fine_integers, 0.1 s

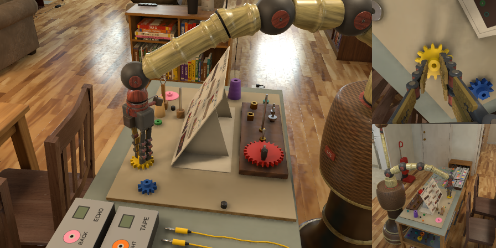R 847 -57 45, 0 -1 -100, -60 80 0, 21. Base. Camera 886 885 751, -16 -83 -53, -98 19 0
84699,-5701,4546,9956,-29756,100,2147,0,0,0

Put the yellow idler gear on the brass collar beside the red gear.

84370,-5290,6290,10079,-29693,93,1506,6,-10,0
